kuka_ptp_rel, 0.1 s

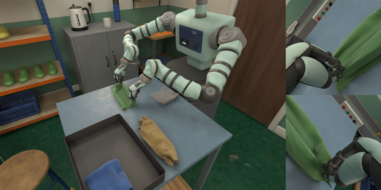R joints 60 50 -58 112 58 -91 96, 539 -133 35, 5 0 -100, 100 7 5, 0, tips 10 31 104, 18 39 104, 2 40 105. L joints 56 33 -48 106 55 -104 94, 543 66 36, 5 -1 -100, -100 7 -5, 0, tips 13 -40 102, 23 -45 105, 3 -44 104. Torso joints 200. Base. Camera 858 672 576, -41 -68 -60, -85 52 -1

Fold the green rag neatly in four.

R: PTP_REL {A1 0.44, A2 0.14, A3 0.26, A4 0.04, A5 0.73, A6 -0.36, A7 -0.06}
L: PTP_REL {A1 0.34, A2 0.05, A3 0.33, A4 0.08, A5 0.63, A6 -0.51, A7 0.05}
